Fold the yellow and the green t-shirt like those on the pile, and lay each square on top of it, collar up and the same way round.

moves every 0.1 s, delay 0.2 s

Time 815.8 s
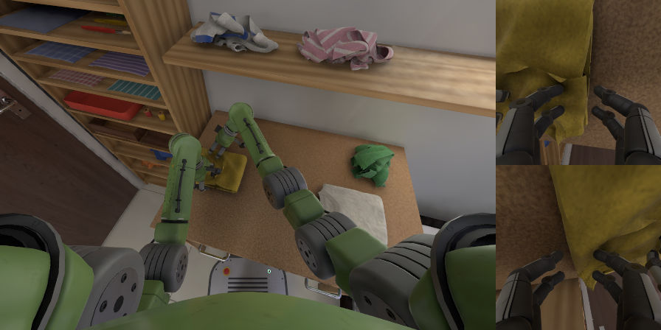C557 R463670381452587506468489406044t519470647i518530647m482530647r482470647e524615306 L454672342503599510473511404045t519530647i518470647m482470647r482530647e450622260 E500557

R500502496t500509498i500488497m500488497r500512497 L501503501t500492498i500512497m500513497r500487497
R500501496t500504500i500496500m500497500r500504500 L501503501t500496500i500504501m500503500r500497500
R500501497t500505499i500492499m500493499r500507499 L501502502t500499500i500502500m500502500r500498500
R500500497t500499501i500501501m500502501r500498501 L501502501t500490497i500516496m500515495r500485495
R499500496t500503501i500497501m500498501r500503501 L501502501t500479492i500529489m500529488r500471487
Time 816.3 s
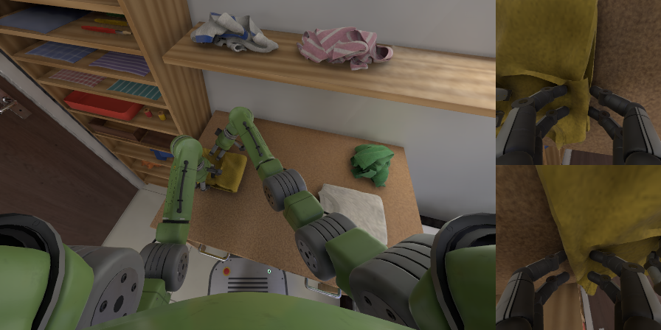C557 R463672380451587506468489406029t519478645i518523645m482521645r482479645e524617306 L455673344503599511473511404031t519524646i518477645m482478645r482522646e450623261 E500557

R499500496m500498501 L501501502t500476490i500533485m500532484r500468484
R500501495t500504500i500497501r500503501 L501501502t500483493i500525488m500525488r500476488
R500501495t500505500i500496501m500496500r500504500 L501501501i500520490r500475488
R500500496t500505500i500497501m500496500r500505500 L501500501t500486495i500521490m500524488
R500501497t500505500i500497501m500496500r500505500 L501500502t500485494i500522489m500525486r500473486
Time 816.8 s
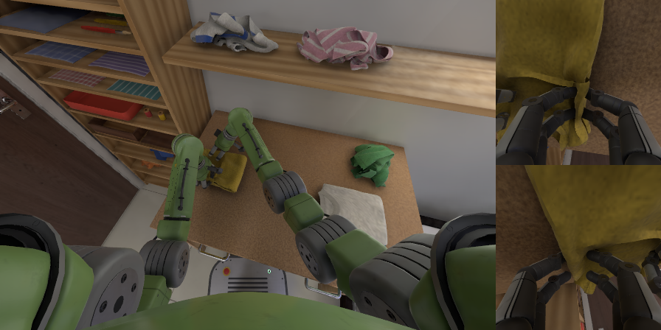C557 R462672379451587506468489406021t519482647i518518646m482519646r482481647e524618304 L455674345503599511473511404001t519509641i518492641m482492642r482510642e450623262 E500557

R500501497t500502500i500498500r500502500 Lt500484493i500523488m500526485
Rt500510496i500486495m500486495r500514494 Lr500473485
Rt500518492i500476489m500475489r500525488 L501501500t500485493i500522489m500525487r500474487
Lt500486494i500520490m500523488r500476488
Rt500516492i500477488m500480489r500520489 Lt500483492i500524487m500527485r500472485
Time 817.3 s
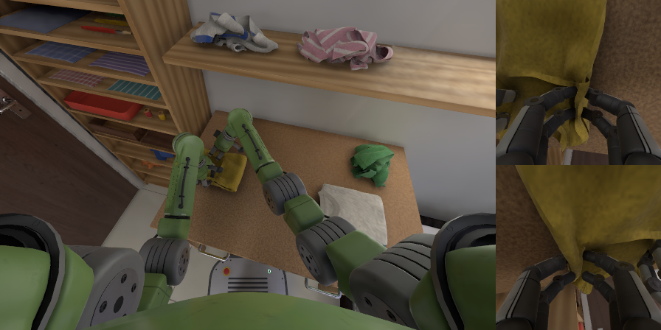C557 R462671378451587506468489406003t519491645i518510644m482507643r482493643e524618304 L455673346503599510473511404001t519509643i518492642m482491643r482509643e450623264 E500557

Rt500515493i500478489m500481490r500520490 Lt500482491i500525486m500529484r500471483
Rt500520489i500472484m500475485r500526485 L501502499t500482490i500526485m500529483
R501502499t500521488i500470482m500474484r500528483 Lt500481490m500530482r500470482
Ri500469482m500473483
Rt500521488m500476485
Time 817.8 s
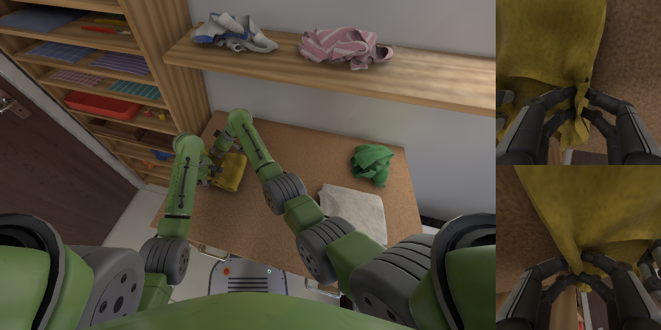C557 R462672378451587506468489406002t518492645i518510644m482504642r482496643e524618304 L455673346503599511473511404001t519509644i518492643m482491644r482509644e450623264 E500557

hold
Rr500526484
hold
hold
Rt500522488r500527483
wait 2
Rm500475484
Ri500469481
hold
R502498500 L500499499
R502494500 L500494498
R501490500 L500490498
R501488500 L501488498i500527484
R501486501 L501487497
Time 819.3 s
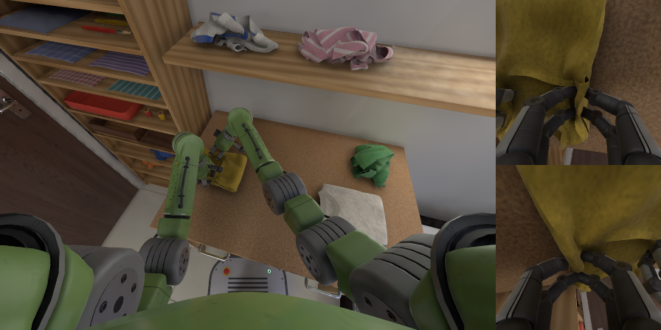C557 R462670378452587506468489406002t518492645i518510644m482504643r482495643e524617304 L455672346503599510473511404001t519509644i518492643m482491644r482509644e450622263 E500557

R501486501 L500488497
R501487501 L500487497
R501487500 L500488498
R501487501 L500487498
R501488501 L500488498
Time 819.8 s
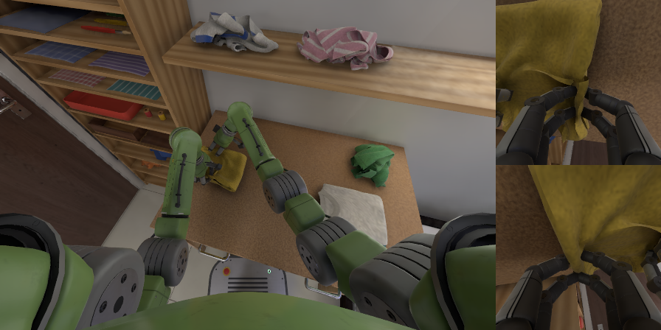C557 R462664379452587506468489406002t519492645i518510644m482504643r482495643e524615304 L455665345503599511473511404001t519509644i518492643m482491644r482509644e450619263 E500557

R501490500 L500491498
L500496498
hold
hold
hold
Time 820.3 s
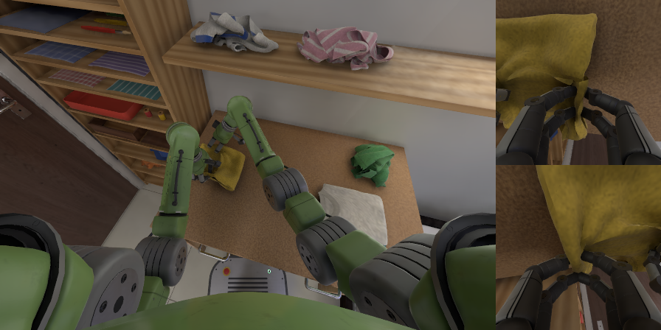C557 R462660379452587506468489406002t519492645i518510644m482504643r482495643e524614305 L455661345503599511473511404001t519509644i518492643m482491644r482509644e450617263 E500557

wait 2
R501498499 L501498498
R503494495 L503494493502500499500
R505490490 L505491488504500499500
R506488486 L506489485506500498500
R506488486 L506488485506500498500
R506488487 L505488485505500498500
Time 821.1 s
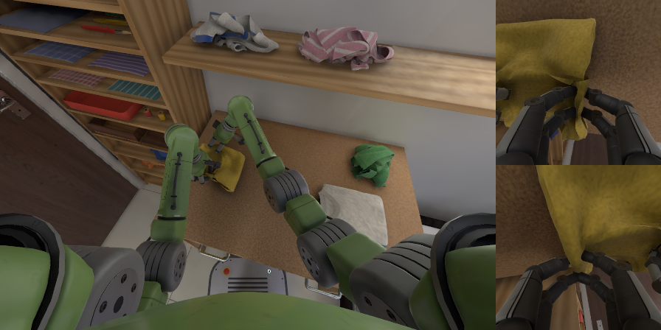C557 R463657376452587506468489406002t519492645i518510644m482504643r482495643e525615302 L456659342504599514473515405001t519508644i518492643m482491644r482509644e450618257 E500557

R506488488 L506489486505500499500
R506489488 L506489486505501499500
R506488487 L505489486505501498500
R506488487 L505489486506500498500
R506487487 L505489485506500498500
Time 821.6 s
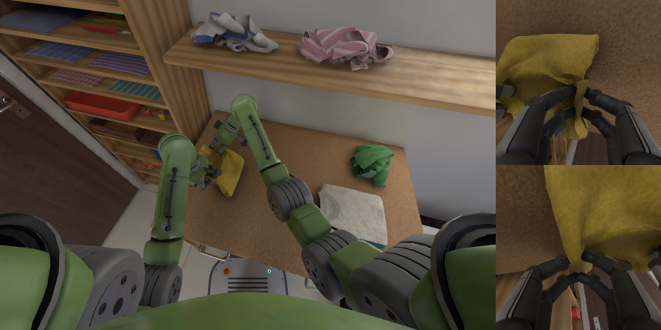C557 R466652370451587507468489406002t519492645i518510644m482504643r482495643e527617297 L459653335507597525473525407001t519508644i518492643m482491644r482509644e449618246 E500557

R506488487 L506489485505500499500r500470482
R506488487 L506489486505500499500
R506489488 L505489486505500498500
R506489489 L505490487505500498500
R504492492 L503493491
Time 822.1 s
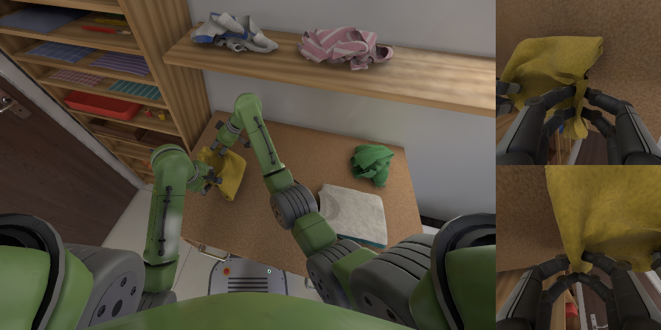C557 R469646364451587507468489406002t519492645i518510644m482504643r482495643e529617293 L462647328509593535474536410001t519508644i518492643m482491644r482508644e448618235 E500557

Ri500468481 Le501531511
Le501530514
Le501530514
L501500499
hold
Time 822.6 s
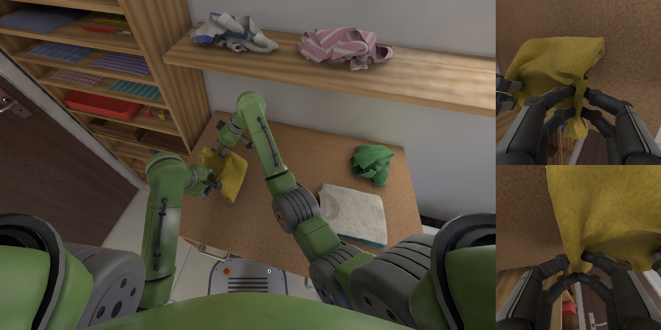C557 R470643362452587506468489406002t519492645i518510645m482504643r482495643e529617292 L463645326511592538475539411001t519508644i518492643m482491644r482508644e448618232 E500557

hold
hold
hold
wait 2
B493496495
B480491487
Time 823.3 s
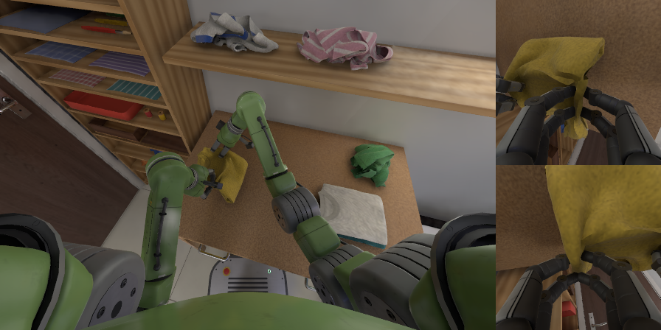C557 R470643362452587506468489406002t519492645i518510645m482504643r482495643e529617292 L463645326511592538475539411001t519508644i518492643m482491644r482508644e448618232 E500557

L502498496501500500500 B465485479
B454480473
B448477469
B446476467
B449478469
